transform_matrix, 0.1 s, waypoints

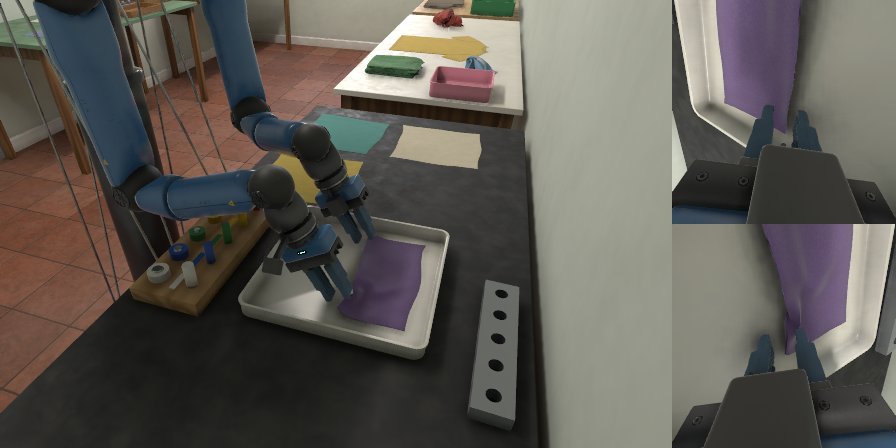R 532 -257 36, 50 1 -87, 87 0 50, 27. L 532 -76 36, 51 0 -86, -86 -1 -51, 25. Base. Camera 710 -811 594, -25 78 -58, 95 31 0
right matrix: -0.008 0.866 0.499 0.532 1.000 0.005 0.009 -0.257 0.006 0.499 -0.866 0.036; gripper: 0.027
left matrix: 0.006 -0.862 0.506 0.532 -1.000 -0.006 0.003 -0.076 0.000 -0.506 -0.862 0.036; gripper: 0.025
base: 0.000 0.000 0.000

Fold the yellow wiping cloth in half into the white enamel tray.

right matrix: -0.008 0.871 0.491 0.520 1.000 0.006 0.007 -0.257 0.003 0.492 -0.871 0.052
left matrix: 0.004 -0.867 0.498 0.519 -1.000 -0.004 0.001 -0.076 0.001 -0.498 -0.867 0.051; gripper: 0.031
base: 0.000 0.000 -0.001
